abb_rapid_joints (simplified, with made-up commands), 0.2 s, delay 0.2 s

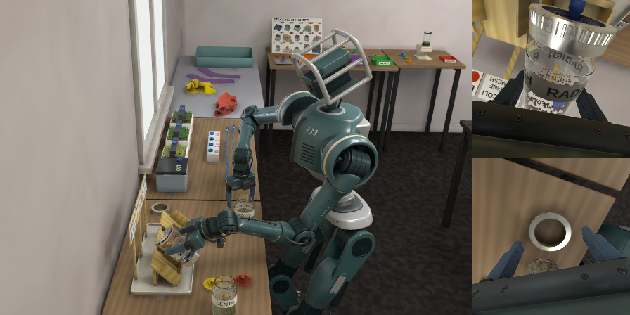R joints 40 63 -74 132 -125 83 143, 279 -229 49, -1 0 -100, -97 -25 1, 96. L joints 23 -10 9 95 21 -66 -28, 623 144 157, 77 -39 -50, 38 92 -12, 76. Torso joints 428. Base. Camera 848 1614 1193, -26 -86 -44, -96 27 2
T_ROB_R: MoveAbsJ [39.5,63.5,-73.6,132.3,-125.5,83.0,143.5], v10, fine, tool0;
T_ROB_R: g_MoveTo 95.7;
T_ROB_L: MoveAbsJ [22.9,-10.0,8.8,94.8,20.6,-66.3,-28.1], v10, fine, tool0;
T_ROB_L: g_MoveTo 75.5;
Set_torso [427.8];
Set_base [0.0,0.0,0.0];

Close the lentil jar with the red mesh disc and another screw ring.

T_ROB_R: MoveAbsJ [37.1,61.9,-75.0,128.6,-128.8,80.1,142.6], v100, fine, tool0;
T_ROB_L: MoveAbsJ [24.8,-9.7,8.6,85.6,21.9,-59.2,-30.6], v200, fine, tool0;
T_ROB_L: g_MoveTo 66.0;
Set_base [-0.2,0.1,0.0];
